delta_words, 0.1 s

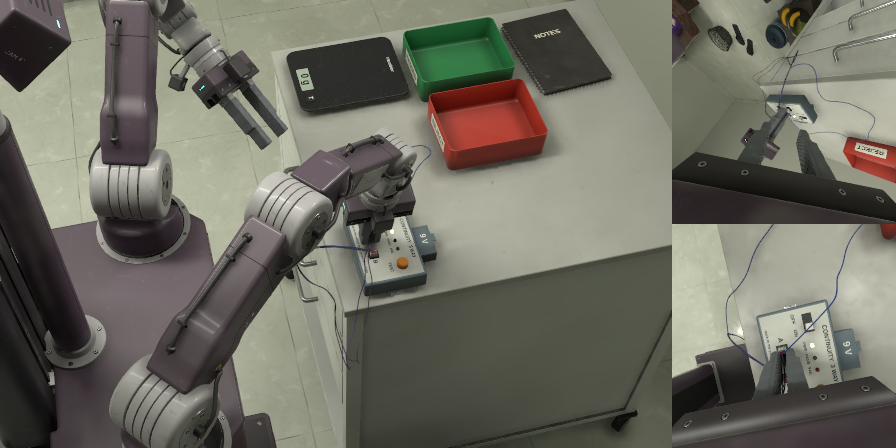R 50 1383 1015, -8 98 17, 97 4 23, 10. L -118 1274 1148, 63 53 -56, 49 29 82, 40. Camera 2083, 0 80 60, 100 1 0

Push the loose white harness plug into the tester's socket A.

R down 1 tipnear 2 tipright 2 close 9 L right 0
